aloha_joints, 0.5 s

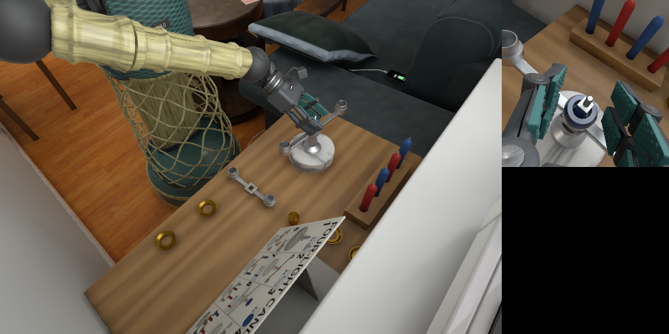R joints 110 17 56 115 34 48 101, 743 153 156, 67 38 -64, 50 -87 0, 50. Torso joints 579. Base. Camera 1131 -318 752, -51 32 -80, 62 78 -9
[1.918, 0.289, 0.977, 2.003, 0.591, 0.844, 1.771, 0.45, 0.579, 0.000, 0.000, 0.000]

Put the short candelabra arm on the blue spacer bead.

[1.959, 0.327, 0.988, 2.099, 0.613, 0.916, 1.804, 0.45, 0.579, 0.000, 0.000, 0.000]
